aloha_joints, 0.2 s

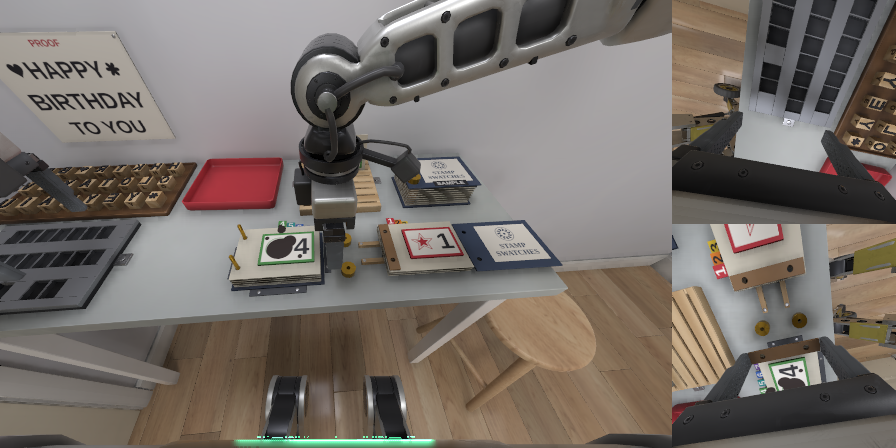R joints 119 13 -109 109 -66 70 -7, 341 6 67, 0 1 -100, -100 -7 0, 96. L joints 102 92 -84 119 -81 105 -57, 313 404 100, 0 0 -100, 100 8 0, 110. Torso joints 251. Base. Head 0 49. Camera 118 0 342, 66 0 -75, 0 -100 0
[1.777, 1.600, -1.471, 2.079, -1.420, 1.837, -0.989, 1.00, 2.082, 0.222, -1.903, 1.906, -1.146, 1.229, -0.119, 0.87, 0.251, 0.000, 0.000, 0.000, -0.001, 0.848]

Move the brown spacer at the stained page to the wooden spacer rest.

[1.776, 1.601, -1.472, 2.080, -1.421, 1.836, -0.990, 1.00, 2.087, 0.353, -1.950, 2.001, -1.186, 1.221, -0.160, 0.83, 0.251, 0.000, 0.000, 0.000, -0.004, 0.847]
